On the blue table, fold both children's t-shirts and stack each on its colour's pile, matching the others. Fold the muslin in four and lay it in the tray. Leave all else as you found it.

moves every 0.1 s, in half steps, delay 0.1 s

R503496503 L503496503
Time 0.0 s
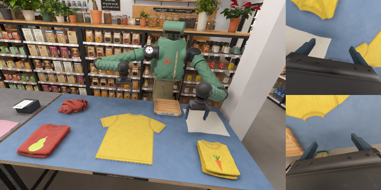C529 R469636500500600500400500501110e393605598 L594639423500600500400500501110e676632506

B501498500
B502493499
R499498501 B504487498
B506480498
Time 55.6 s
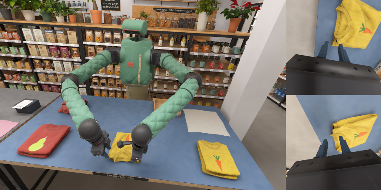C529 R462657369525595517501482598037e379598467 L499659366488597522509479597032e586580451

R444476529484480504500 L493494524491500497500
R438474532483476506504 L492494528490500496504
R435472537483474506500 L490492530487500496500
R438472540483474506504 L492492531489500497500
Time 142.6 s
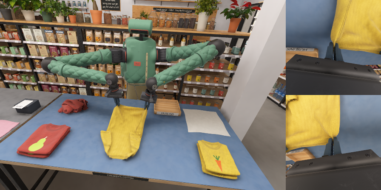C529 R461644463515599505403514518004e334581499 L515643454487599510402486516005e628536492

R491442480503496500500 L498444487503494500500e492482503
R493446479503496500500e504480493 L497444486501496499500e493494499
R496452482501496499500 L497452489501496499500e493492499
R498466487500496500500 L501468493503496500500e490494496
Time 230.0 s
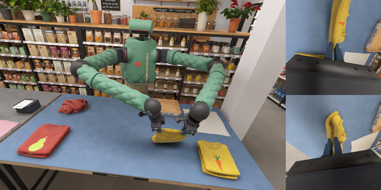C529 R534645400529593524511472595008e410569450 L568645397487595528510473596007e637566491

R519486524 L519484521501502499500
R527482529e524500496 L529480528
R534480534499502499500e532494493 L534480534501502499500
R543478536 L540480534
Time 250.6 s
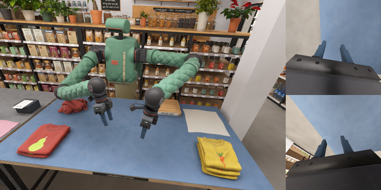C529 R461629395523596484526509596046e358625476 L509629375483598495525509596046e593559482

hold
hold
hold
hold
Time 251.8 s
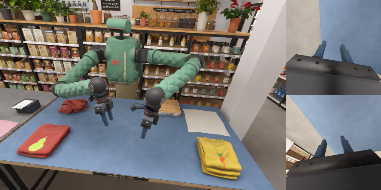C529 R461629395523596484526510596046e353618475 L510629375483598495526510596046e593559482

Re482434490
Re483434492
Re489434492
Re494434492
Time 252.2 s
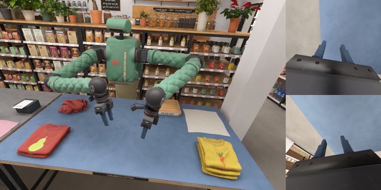C529 R461629395523596484526510596046e345598473 L510629375483598495525510596046e593559482

Re496430493
Re501432493
R499496504e501432496
Re507436496 Le483510486
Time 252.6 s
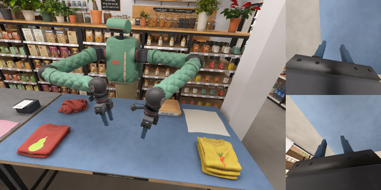C529 R461629395523596484526510596046e342581473 L510629375483598495525510596046e593559482

Re514438494
Re514436497
Re518450496
hold
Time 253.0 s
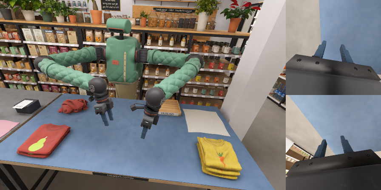C529 R461629395523596484526510596046e342566474 L510629375483598495525510596046e593558482

hold
hold
R494496503500498500500 L496496507
R490496504500496500500 L492496514
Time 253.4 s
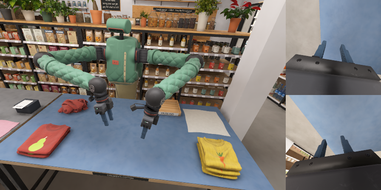C529 R461629395523596484526510596046e342566474 L510629375483598495526509596046e593559482

R483496506500494500500 L487496524501498501500
R475496506500490503500 L482498533
R468496507500488503500 L476500541503498503500
R462498507500484503500 L472500551503498503497
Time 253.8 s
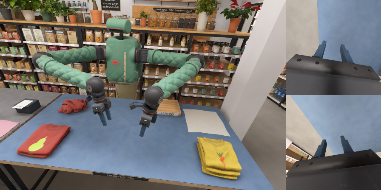C529 R458629395523596485521510597046e340566475 L507629379482598495525509596046e594559483

R452498509499480504500 L467502562504496504500e503508500
R445496510500478506500 L460500570506496506500e501502501
R439496510500474506500 L453502577506496506500
R439496510500474506497e479506510 L451502575504496504500
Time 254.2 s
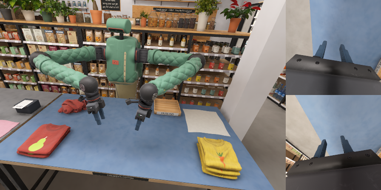C529 R448628397521597488507510599046e333566478 L500630392479598498522507597043e598558486

R439496510500474506500 L450502577506496506500
R439496510500474506500 L451504575506496506500
R441496512500474506500 L450506574507496504500e490504490
R438496512500474506500 L447506574507496504497
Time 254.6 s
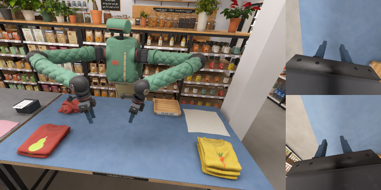C529 R434628399519598493484510598043e323566483 L488631410475597501518504598043e600559488

R438498512500474506500 L445504573506496506500
R439498510499474507500 L444506571506498506500
R441496512500474508500 L444506571504498507500e486510486
R442496513501474507497 L445506570501498507500e481506485
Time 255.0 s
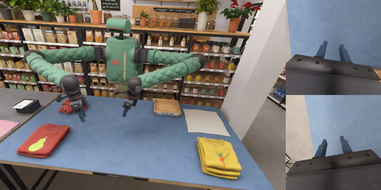C529 R421628401515599496465510593043e316566487 L477633425471596504515500599040e600559487

R441496515500474506500 L443506573501498507500e484510485
R441496512500474506500 L441506571501498507500e477508480
R441496512500474506500 L440506570501498507500
R442498513500474506500 L440508570501498507500
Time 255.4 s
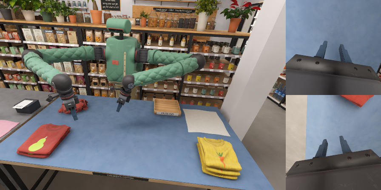C529 R410628403512599498448508585040e311566491 L466635438467594504514501599040e598559486

R442498513500474506500 L437510573501498507500
R444498512499474504500 L437508570500498508500e467510473
R446496512499474504500 L438508566500498508500e463508472
R445496513499474504500 L435510568503498508500e460512469
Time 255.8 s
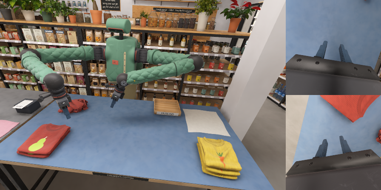C529 R396628405508600500431506572040e303566498 L451637454461592504512501599040e591560481

R446496515500472503500 L434510567503498508500e452516466
R444498515500472503500 L433512563501500507500e449516464
R446496515499474501500 L433512557500498508500e447514465
R448496513497474503500 L433512554500498508500
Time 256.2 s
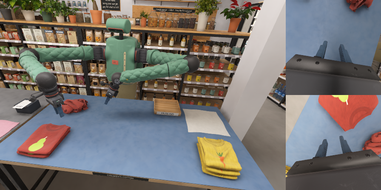C529 R384628408506600501417504556040e296567504 L437640468456590505511500599040e581561474

R449496515499474504500e485502516 L433512551501498507500
R451496516500474503500 L432512546501498507500
R451498516500474503500 L431516542500500508500
R451500516499474504500 L430518537500500508500
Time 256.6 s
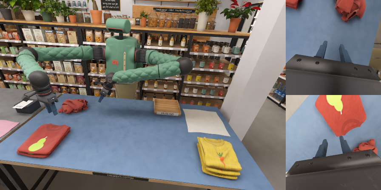C529 R372628410504600501408503539040e290567510 L421644478451587504509500600040e568565466

R453496513499474504500 L430518532e425528468
R456496513500476503500 L432518529501500504500e428524471
R462496513499478501500 L439518525500500506500e436526476
R469496512499482501500 L448516519e446528481
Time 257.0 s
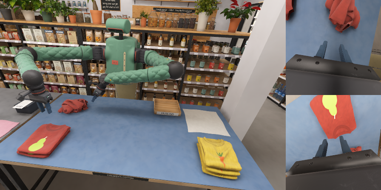C529 R362628413502600501402501521040e285567516 L406648484448585505509500600040e553570460

R477496511500486503500 L456514516500500503500
R483496509500490503500 L466510512500500503500
R489498506499492501500 L479506507
R493496504499494501500 L487500504
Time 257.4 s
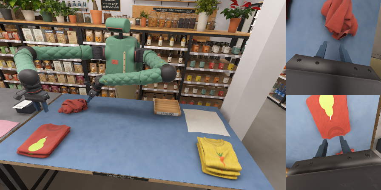C529 R357628415501600500401500511040e284567518 L397651487447584505509500600040e545573458

hold
L500498503
hold
hold
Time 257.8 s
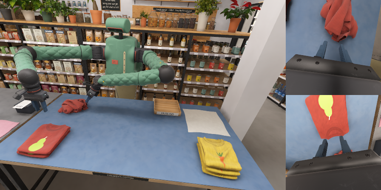C529 R356628415500600500400500509040e283567519 L395652487446584505509500600040e543574457

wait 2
L503498503
L506498503
R504496501
L503498503
R503498503
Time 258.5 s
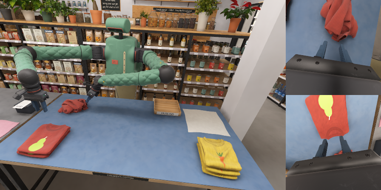C529 R356628415500600500400500509040e283567519 L396652487446584505509500600040e544574457

hold
L501498501501500501500
L501498501503498503500
L501498501507494501500
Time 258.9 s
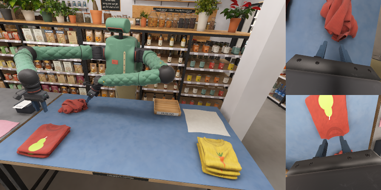C529 R356628415500600500400500509040e283567519 L395652487446584505509499600040e544575458

L503498500510492501500
L501500499514488500500
L501502499518486501500
L501502499523484503500
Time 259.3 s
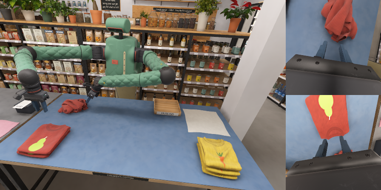C529 R356628415500600500400500509040e283567519 L395653486445583509501490600040e546578458

L501504499524482504500e513530504
L499502499524480504497
L497502500525480503500
L499504501525480503500
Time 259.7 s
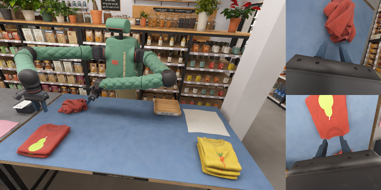C529 R356628415500600500400500509040e283567519 L395654485441579516488472595037e549584459

L499506501525482503500
L499504501525482503500
L497506503524482504500
L497506503524482504497
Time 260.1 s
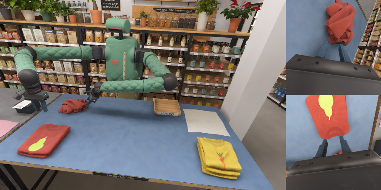C529 R356628415500600500400500509040e283567519 L394655485438575522477456587037e551589460

L497506503525480503497e506532506
L496504501525480503500
L497506503525482503500
L497506503525482503500
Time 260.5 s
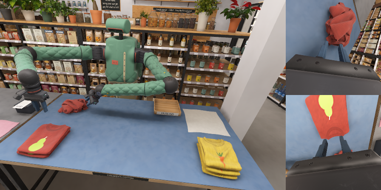C529 R356628415500600500400500509040e283568519 L393657485432568526466439571034e554597462

L497506503523480503500
L494508506524480504500
L492508506525482503500
L492508506525482503497
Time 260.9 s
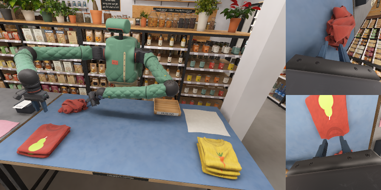C529 R356628415500600500400500509040e283568519 L392659486427562528458426553034e556604464

L489510506524482504500
L487510507524482504500e496534507
L487510507524482501500e496526504
L490508507521484501500
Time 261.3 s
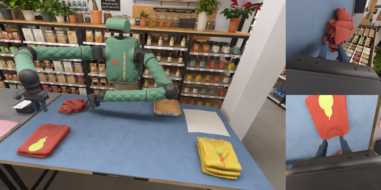C529 R356628415500600500400500509040e283567519 L389662486421555529454417532031e556609465

L492508509517486503500
L494504506511490503500
L496502504507494501500
L499500504503496500500
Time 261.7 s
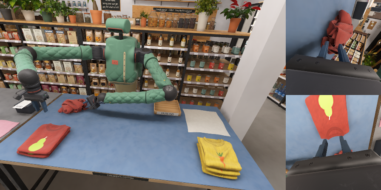C529 R356628415500600500400500509040e283567519 L387664487418551528453414518031e556613465

hold
hold
L501498504500500500500
hold
L499498501
